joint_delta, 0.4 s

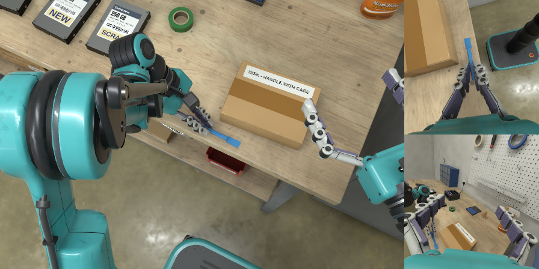R joints -5 2 143 84 42 94, 513 36 357, 68 73 -7, 73 -68 0, 116. L joints 25 45 155 31 104 68, 472 244 23, 0 -56 -83, -100 1 0, 9. Torso joints 237. Camera 214 112 886, 26 14 -96, 44 -90 -1

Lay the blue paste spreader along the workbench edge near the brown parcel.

R500501500500500500500 L499500503499496498515
